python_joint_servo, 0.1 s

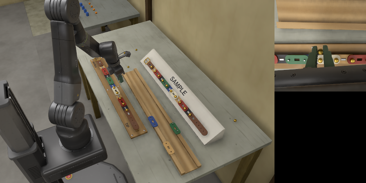R joints -49 30 112 -15 31 56, 389 236 81, 18 1 -98, 8 -100 0, 12. Torso joints 477. Base. Camera 83 -791 1020, 26 67 -70, 91 -41 -5
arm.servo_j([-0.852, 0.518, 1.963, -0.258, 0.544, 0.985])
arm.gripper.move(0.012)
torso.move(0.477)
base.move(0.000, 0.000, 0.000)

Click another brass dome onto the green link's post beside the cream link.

arm.servo_j([-0.972, 0.533, 1.960, -0.272, 0.549, 1.117])
arm.gripper.move(0.000)
